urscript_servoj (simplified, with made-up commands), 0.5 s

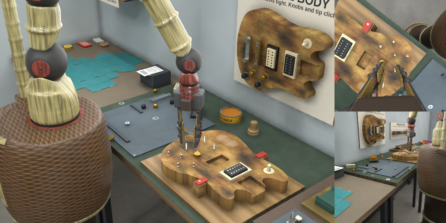R joints 29 5 41 106 0 27 105, 421 -213 940, 1 0 -100, -73 69 -1, 36. Torso joints 287. Base. Camera -166 -1270 1695, 38 79 -47, 90 -44 -2
servoj([0.5006, 0.0907, 0.7145, 1.8512, 0.0000, 0.4753, 1.8291])
rq_move(185)
set_torso([0.287])
set_base([0.000, 0.000, 0.0000])

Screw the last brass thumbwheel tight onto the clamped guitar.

servoj([0.4248, -0.0024, 0.7481, 1.9717, 0.0152, 0.4241, 0.9161])
set_base([0.000, 0.000, -0.0002])
